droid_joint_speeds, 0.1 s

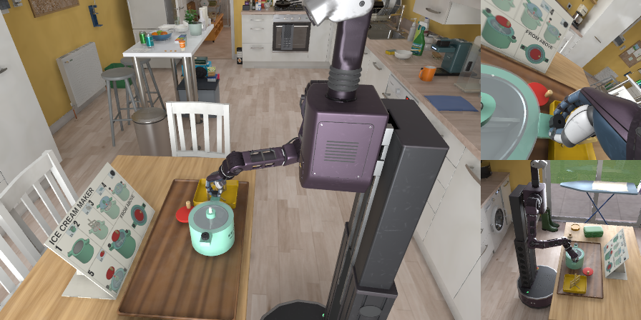R joints -1 32 -19 106 1 -68 54, 429 -250 153, 1 1 -100, 91 -41 0, 20, tips 13 23 104, 21 55 105, 5 56 105, -8 34 48, -18 34 43. Torso joints 853. Base. Camera 164 676 956, 14 -82 -56, -99 -16 -2

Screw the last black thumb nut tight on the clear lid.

[0.13, -0.54, 0.19, -0.14, -0.65, -0.63, 0.60, 0.94, 0.000, 0.000, 0.000, 0.000, 0.000, 0.000, 0.000, 0.000, 0.000, 0.000, 0.000, 0.000, 0.000, 0.000, 0.000, -0.001, 0.000, 0.000, 0.00]
